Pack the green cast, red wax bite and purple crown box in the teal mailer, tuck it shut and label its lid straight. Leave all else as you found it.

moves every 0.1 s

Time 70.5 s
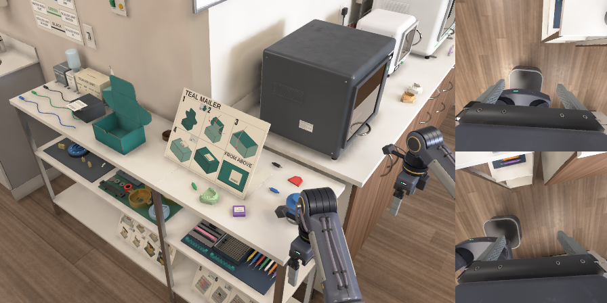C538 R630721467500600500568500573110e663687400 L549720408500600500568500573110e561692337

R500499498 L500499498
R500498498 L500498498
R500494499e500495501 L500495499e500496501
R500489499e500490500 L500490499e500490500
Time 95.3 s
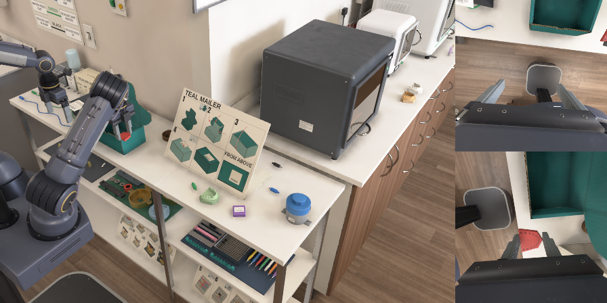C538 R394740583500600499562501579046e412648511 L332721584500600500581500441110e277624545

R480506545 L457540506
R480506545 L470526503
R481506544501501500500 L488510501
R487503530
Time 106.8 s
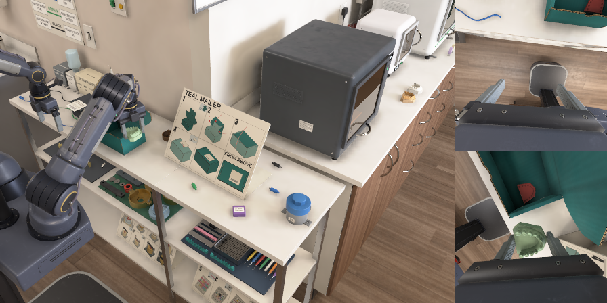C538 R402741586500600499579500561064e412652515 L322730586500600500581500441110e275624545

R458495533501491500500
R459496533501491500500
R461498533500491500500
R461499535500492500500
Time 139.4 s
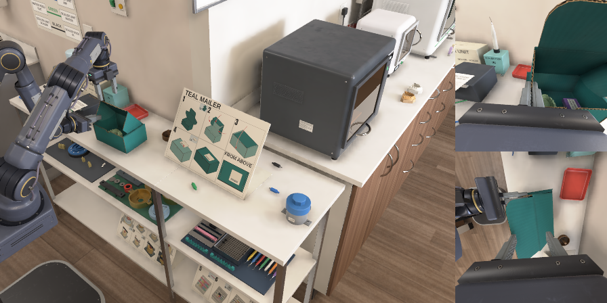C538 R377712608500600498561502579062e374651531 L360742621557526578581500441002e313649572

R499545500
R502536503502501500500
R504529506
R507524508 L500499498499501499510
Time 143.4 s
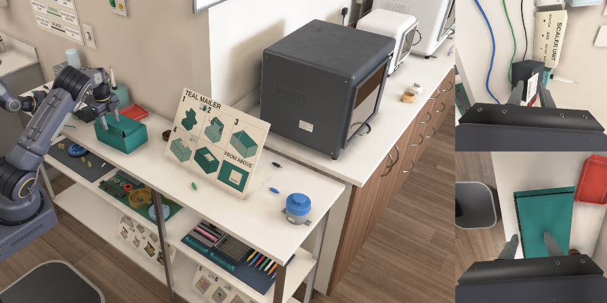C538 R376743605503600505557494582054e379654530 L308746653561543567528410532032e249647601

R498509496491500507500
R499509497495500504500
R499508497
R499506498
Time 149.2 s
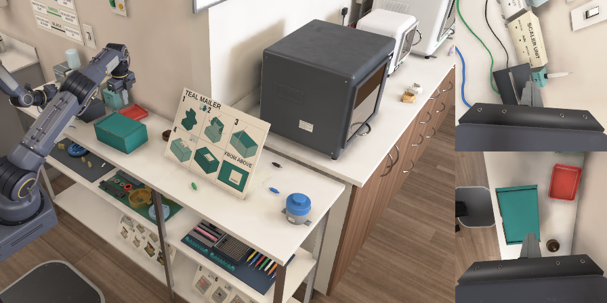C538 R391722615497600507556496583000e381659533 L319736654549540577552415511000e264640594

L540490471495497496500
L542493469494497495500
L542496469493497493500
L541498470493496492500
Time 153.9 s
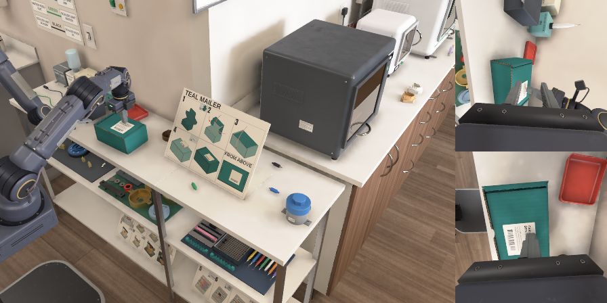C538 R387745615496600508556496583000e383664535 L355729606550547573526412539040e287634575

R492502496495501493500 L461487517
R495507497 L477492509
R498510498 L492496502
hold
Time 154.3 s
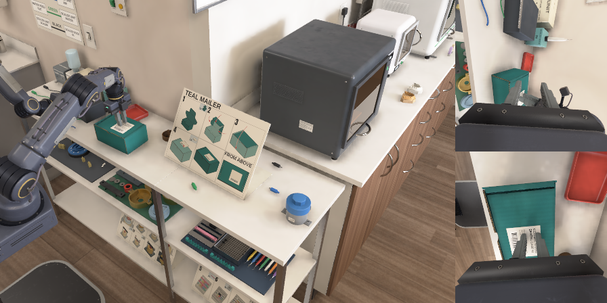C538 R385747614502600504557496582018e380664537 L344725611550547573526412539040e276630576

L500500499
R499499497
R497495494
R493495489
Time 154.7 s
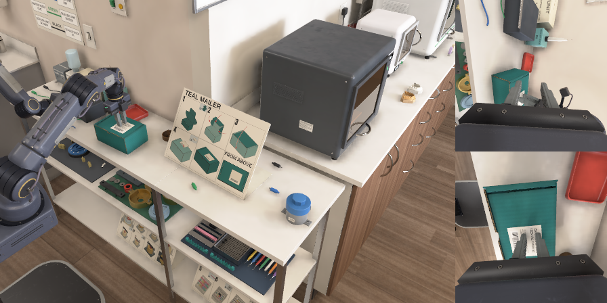C538 R385747613502600503557496582018e380663537 L344725611550547573527412539040e276630576

R490498485e504491491
R493504489
R497507496
R499505499
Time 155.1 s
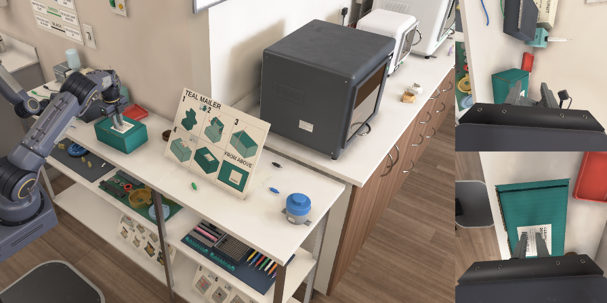C538 R382748609502600504557496582018e381660534 L344725611550547573527412539040e276630576

hold
R501499498
R504494496
R511495491500500500500
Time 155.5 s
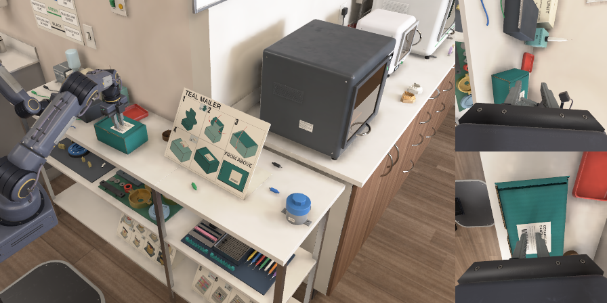C538 R383746608502600503557496582018e381659533 L344725611550547573527412539040e276630576

R515499488
R511504492
R503506497
R499505499
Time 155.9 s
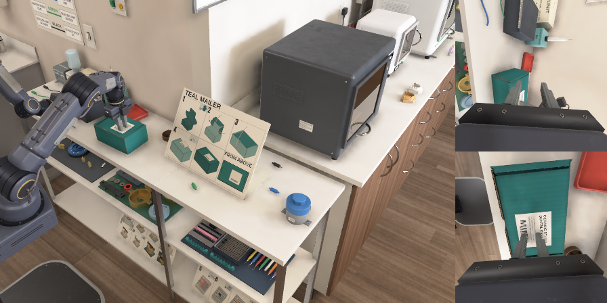C538 R387748606502600504557496582018e384659531 L344725611550547573526412539040e276630576

R499503500
R500499501
R502494504
R506494510
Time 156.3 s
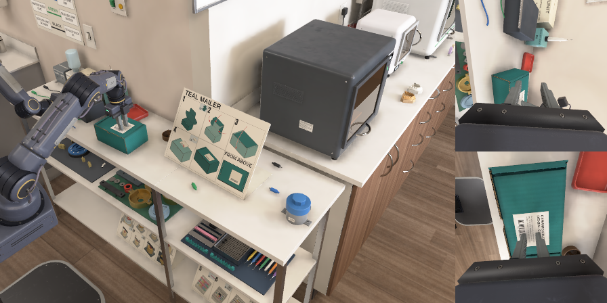C538 R388746607502600503557496582018e383659531 L344725611550547573527412539040e276630576

R508498513
R506504509
R502507503
hold
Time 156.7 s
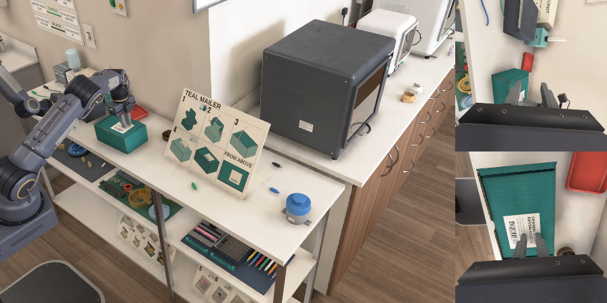C538 R390747610502600504557496582018e383663534 L344725611550547573526412539040e276630576

hold
hold
hold
R499485499500500500540
R497466499500500500540
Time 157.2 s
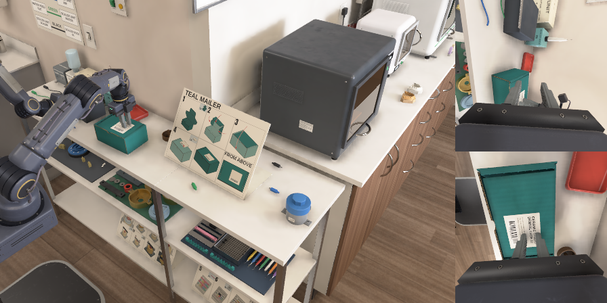C538 R390746610502600503557496582018e383662534 L344725611550547573527412539040e276630576

R494452499500500500540
R491450498500500500540
R490449499500500500540
R491453499
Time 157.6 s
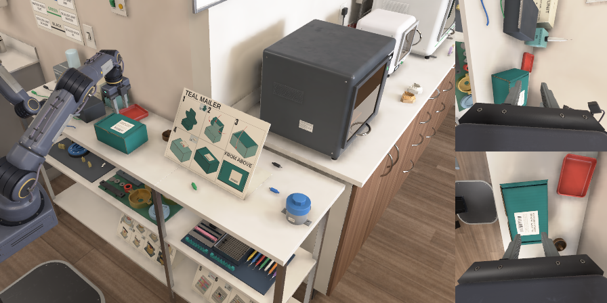C538 R387724610502600503557496582049e379654531 L344725611550547573526412539040e276630576

R494471499
hold
hold
hold
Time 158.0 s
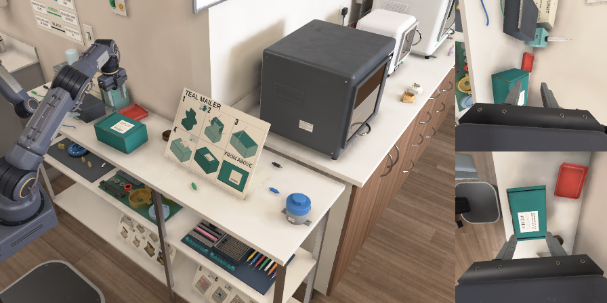C538 R386717610502600503557496582060e377653531 L344725611550547573527412539040e276630576

hold
hold
hold
hold
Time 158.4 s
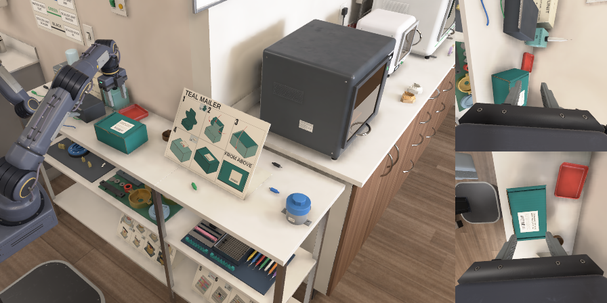C538 R386717610502600503557496582060e377653531 L344725611550547573527412539040e276630576

hold
hold
hold
hold
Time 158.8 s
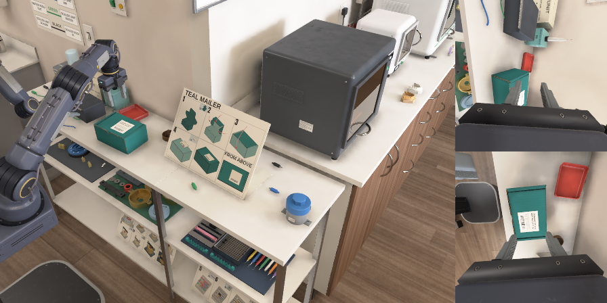C538 R386717610502600503557496582060e377653531 L344725611550547573527412539040e276630576

done
